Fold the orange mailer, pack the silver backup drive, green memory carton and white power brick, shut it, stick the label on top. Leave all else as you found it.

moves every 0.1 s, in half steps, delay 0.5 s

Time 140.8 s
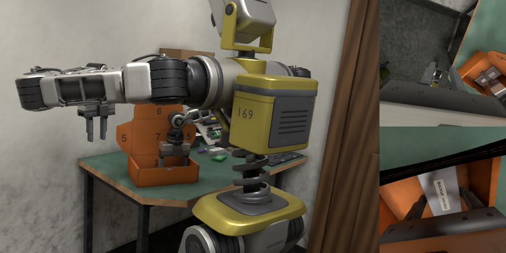C511 R493607537499600501592500540087e560528550 L429567499502600501567498574035e415520428

hold
R499458498500504500500
R497416497500506500500
R503400500500508500500e513444515
R515408505500512500500e520446514
R541430517500518500500
R568454529500522500497
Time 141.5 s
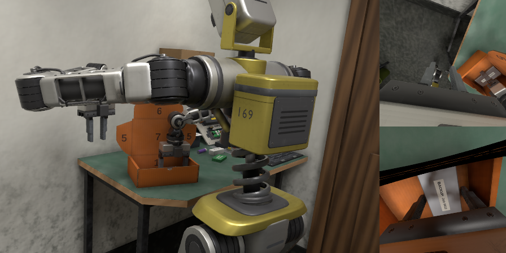C511 R493607537500600501592500539086e560528550 L429567499502600501567498574035e415520428

R583478537499526498500
R588494540499526498496
R591502540500526500500
R591502540500526500496
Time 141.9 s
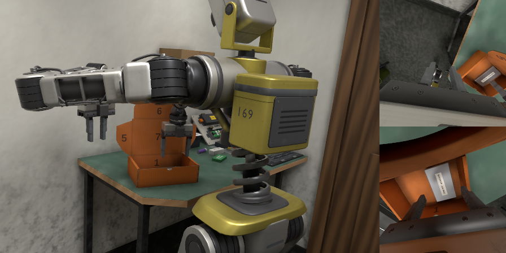C511 R497584538499600502595500530086e566515553 L429567499502600501567498574035e415520428

R591502543500526500500
R586500547500526500495
R574502560499528498500
R559502573499528498496
